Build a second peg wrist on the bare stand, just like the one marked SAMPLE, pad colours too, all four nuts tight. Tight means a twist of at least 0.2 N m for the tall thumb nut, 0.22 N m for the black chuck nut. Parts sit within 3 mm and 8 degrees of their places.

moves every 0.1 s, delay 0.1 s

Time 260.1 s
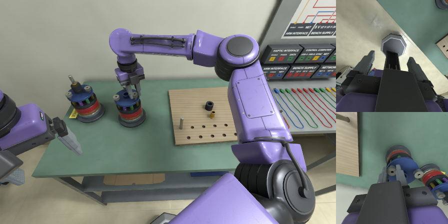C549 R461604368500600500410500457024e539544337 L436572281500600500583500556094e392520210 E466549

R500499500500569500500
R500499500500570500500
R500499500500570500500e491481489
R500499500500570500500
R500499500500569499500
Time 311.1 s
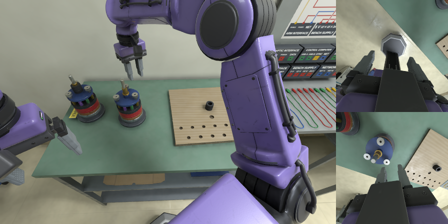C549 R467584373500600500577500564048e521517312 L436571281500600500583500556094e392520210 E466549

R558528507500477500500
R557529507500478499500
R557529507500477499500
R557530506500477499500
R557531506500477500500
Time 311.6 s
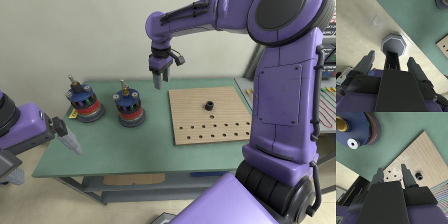C549 R493597376500600500550500587051e542515315 L436571281500600500583500556094e392520210 E466549

R557531506500478500500
R557531507500478499500e546516507
R557530507500477499500
R557530507500477499500
R557529506500477500500
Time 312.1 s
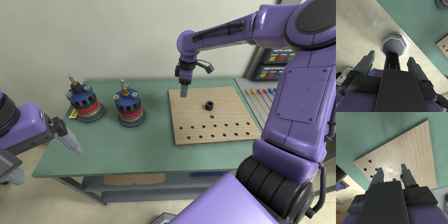C549 R518611379500600500517500599051e562521318 L436571281500600500583500556094e392520209 E466549

R558529506500478500500
R557526506500478500500
R555524506500479499500e538526495
R548519506500483499500e529520494
R537513504500490499500e515509495
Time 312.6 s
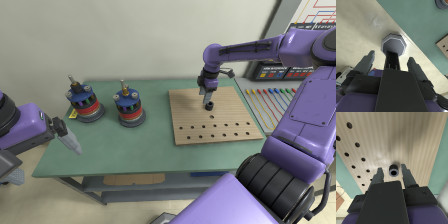C549 R540622382499600499486500599051e581531317 L436571281500600500583500556094e392520209 E466549

R524507503e503498496
R512502501501499499500
hold
R500499500
hold
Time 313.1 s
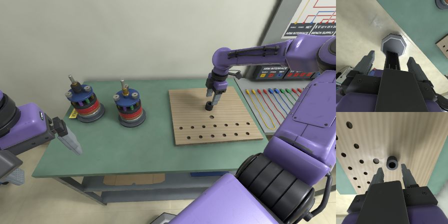C549 R551625383500600500477500597051e585533316 L436571281500600500583500556094e392520210 E466549

hold
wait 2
R500510500e495500504
R500520500e490500508
R501527500e490503510
R500524500
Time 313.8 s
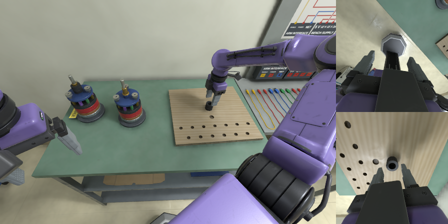C549 R551628383500600500477500597051e583533317 L436571281500600500583500556094e392520210 E466549

R500516500
hold
hold
hold
R500500499500500500478
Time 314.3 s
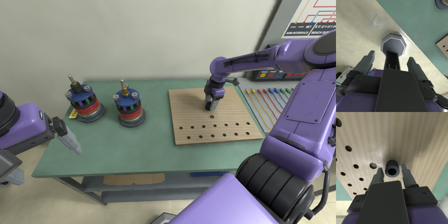C549 R551635383500600500477500597051e582535319 L436571281500600500583500556094e392520209 E466549

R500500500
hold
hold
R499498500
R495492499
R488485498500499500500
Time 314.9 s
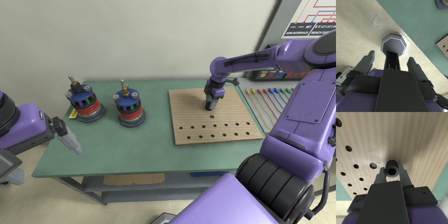C549 R551635383500600500477500597037e582535319 L436571281500600500583500556094e392520209 E466549

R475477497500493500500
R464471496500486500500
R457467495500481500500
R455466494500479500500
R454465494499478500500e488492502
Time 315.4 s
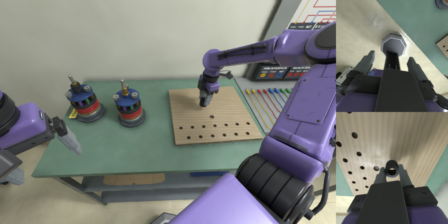C549 R540625382500600500464500593037e578530318 L436571281500600500583500556094e392520210 E466549

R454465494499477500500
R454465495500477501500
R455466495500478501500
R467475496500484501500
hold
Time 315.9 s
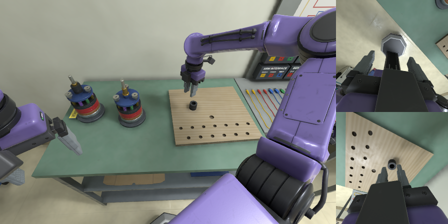C549 R520610379500600500435500576029e571526319 L436572281500600500583500556094e392520209 E466549

R496497499
hold
R501500500500500500522
R504503501
R509507503
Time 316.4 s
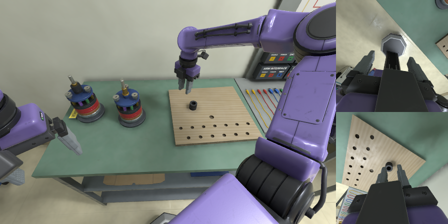C549 R515607379500600500429500571030e569526320 L436572281500600500583500556094e392520209 E466549

R516517506500499500500
R522528508
R525536509
R524539509500499500500
R520533507
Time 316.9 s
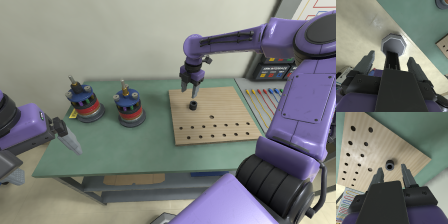C549 R522615381500600500429500570051e572530321 L436572281500600500583500556094e392520210 E466549

R515526505501499500500
R509515503
hold
R501502500
R500500500
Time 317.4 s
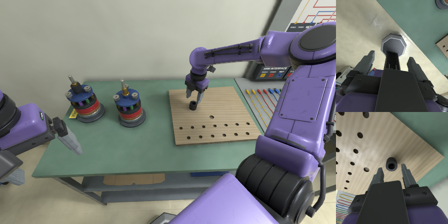C549 R528625383500600500428500569051e575534323 L436572281500600500583500556094e392520209 E466549

hold
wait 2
R502510500
R503520500e503511506
R504527500e502514508
R502524501e500512507
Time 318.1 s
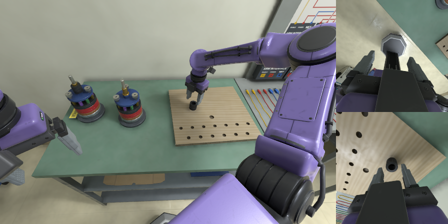C549 R529628384500600500428500569051e575536325 L436572281500600500583500556094e392520210 E466549

R501516501e499506504
R500507500e499503502
hold
hold
hold
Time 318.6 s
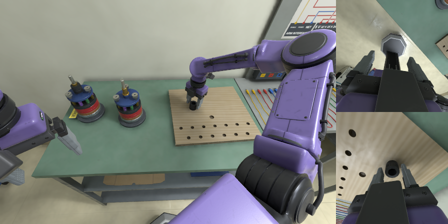C549 R530635384500600500428500569051e575539326 L436571281500600500583500556094e392520210 E466549

R500500500500500500478
hold
hold
hold
R499498500
R495492499
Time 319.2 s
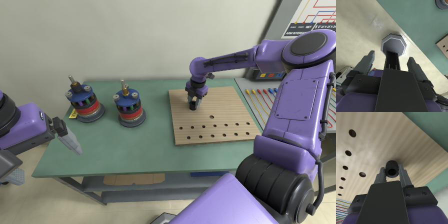C549 R530635384500600500428500569037e575539326 L436571281500600500583500556094e392520210 E466549

R490483498500498500500
R480476496500492500500
R472471495500486500500
R467469494499481500500
R465467495499479500500
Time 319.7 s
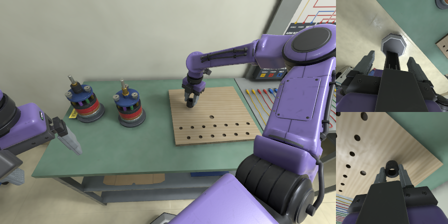C549 R524628383500600500423500563037e573536325 L436571281500600500583500556094e392520210 E466549

R465466495500478500500
R466466495500477500500
R466466494500477501500
R465466494500478501500
R465466494500478500500
